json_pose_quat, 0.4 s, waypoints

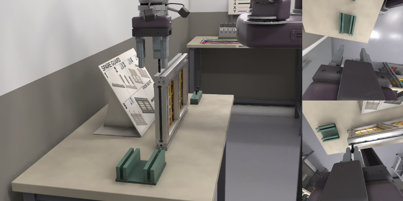R 386 206 324, 0 -1 -100, -1 -100 1, 12. L 353 418 338, 0 0 -100, -100 1 0, 52. Base. Camera 99 1432 537, 24 -93 -28, -97 -24 -3
{"right": {"position": [0.386, 0.206, 0.324], "rotation": [0.003, 1.000, -0.005, 0.001], "gripper": 0.012}, "left": {"position": [0.353, 0.418, 0.338], "rotation": [0.001, -0.705, 0.709, 0.002], "gripper": 0.052}, "base": [0.000, 0.000, 0.000]}

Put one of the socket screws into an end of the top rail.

{"right": {"position": [0.384, 0.205, 0.322], "gripper": 0.000}}
